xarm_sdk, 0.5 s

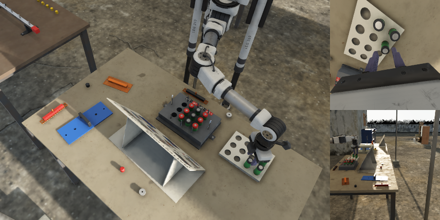R 769 346 891, 1 0 -100, 87 50 0, 38. Base. Camera 1340 180 1839, -54 -22 -81, -42 91 3
arm.set_servo_cartesian([769.3, 345.7, 890.9, 179.8, 0.3, 120.0])
arm.set_gripper_position(292)
base.move(0.0, 0.0, 0.0)

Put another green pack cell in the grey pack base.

arm.set_servo_cartesian([770.2, 345.0, 861.1, 179.8, 0.3, 120.0])
